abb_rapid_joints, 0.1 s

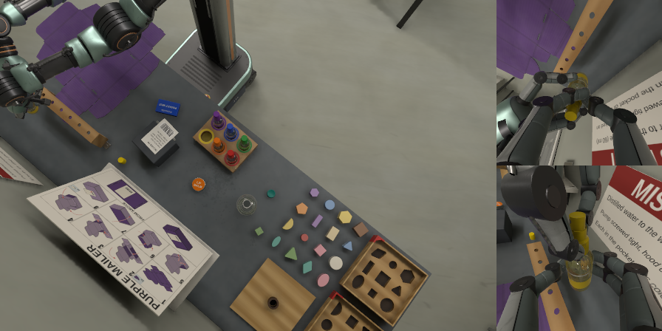R joints 30 -6 77 38 -69 19, 696 -43 223, 54 65 -53, 84 -45 29, 30, tips 0 -24 145, 12 23 146, -12 23 146. L joints 64 -16 38 14 -91 -134, 695 -19 263, 10 -39 -91, 87 48 -11, 0, tips 0 10 144, 12 6 139, -12 -22 146. Torso joints 843. Base. Camera 554 746 1303, -13 -10 -99, -63 78 0
T_ROB_R: MoveAbsJ [30.3,-5.8,77.4,38.2,-68.6,19.0], vmax, fine, tool0;
T_ROB_R: g_MoveTo 30.2;
T_ROB_R: Set_thumb [0.0,-24.0,145.1];
T_ROB_R: Set_index [11.5,23.3,145.7];
T_ROB_R: Set_middle [-11.5,23.3,145.5];
T_ROB_L: MoveAbsJ [64.3,-16.2,38.0,13.9,-91.1,-134.1], vmax, fine, tool0;
T_ROB_L: g_MoveTo 0.5;
T_ROB_L: Set_thumb [0.0,9.9,144.3];
T_ROB_L: Set_index [11.5,6.2,138.8];
T_ROB_L: Set_middle [-11.5,-21.7,146.4];
Set_torso [843.4];
Set_base [0.0,0.0,0.0];

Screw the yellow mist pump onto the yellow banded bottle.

T_ROB_R: MoveAbsJ [30.4,-5.7,77.2,38.6,-68.8,18.5], vmax, fine, tool0;
T_ROB_R: g_MoveTo 15.6;
T_ROB_R: Set_thumb [0.0,6.7,130.9];
T_ROB_R: Set_index [11.5,1.0,137.6];
T_ROB_R: Set_middle [-11.5,-1.3,136.7];
T_ROB_L: MoveAbsJ [64.5,-16.1,37.8,14.1,-91.1,-134.5], vmax, fine, tool0;
T_ROB_L: g_MoveTo 0.0;
T_ROB_L: Set_thumb [0.0,-7.8,135.8];
T_ROB_L: Set_index [11.5,10.0,136.4];
T_ROB_L: Set_middle [-11.5,11.8,127.9];
